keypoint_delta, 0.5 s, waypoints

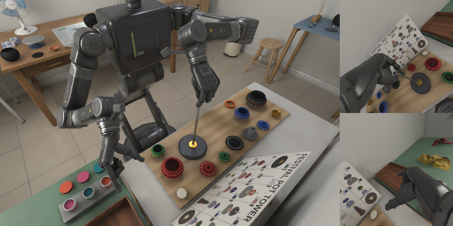R -126 522 237, 64 67 -38, -51 0 -86, 68, tips 15 -9 124, 15 103 125, 6 44 74, -10 40 66, -21 39 59. L 101 430 458, 0 100 0, -46 0 89, 0, tips 5 -39 124, 26 -55 125, 7 -44 70, -10 -41 62, -21 -40 56. Base. Camera 1515, 0 73 68, 100 1 0

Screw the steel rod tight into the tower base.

R500500500498501496503500503t500500500i500499500m500500500r500500500l500500500 L500500500t511498498i490501499m500500499r500500499l500500500 B500500500
